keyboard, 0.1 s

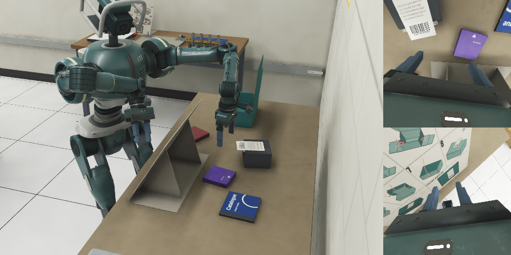R -177 781 1398, 15 86 -48, -71 -24 -66, 42. L 146 809 1477, 0 100 1, -45 1 -89, 110. Base. Camera 1757, 1 46 89, 100 -1 0

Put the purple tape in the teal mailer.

L> a5 f11 s15
